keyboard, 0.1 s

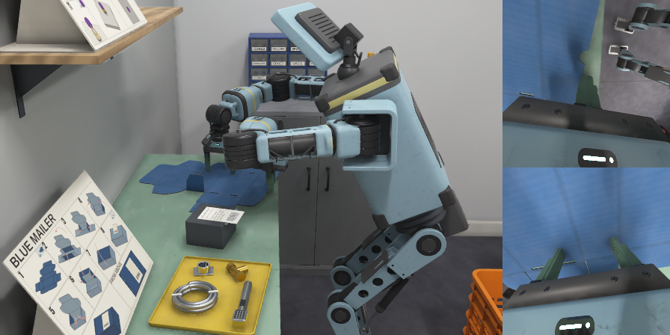R -118 737 1817, 0 100 1, -96 0 29, 85. L 62 734 1641, 1 100 -1, 96 -1 -29, 0. Base. Camera 751, 0 37 93, 100 0 0

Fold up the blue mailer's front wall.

L> a3 r7
